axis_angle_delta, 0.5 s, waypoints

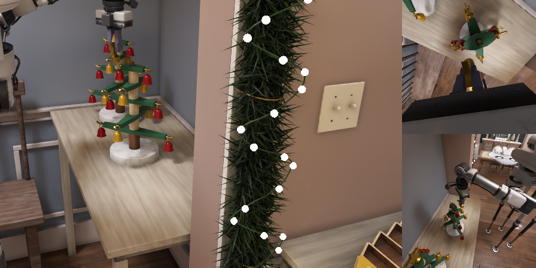R 716 98 402, 0 -1 -100, 26 -97 1, 12. Base. Camera -274 -1118 800, 70 59 -41, 66 -75 4

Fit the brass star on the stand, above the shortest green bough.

position: 5.4 -2.6 1.4; rotation: 0.02 -0.03 -1.00 14.0; gripper: 0.0
base: 0.0 0.0 0.0
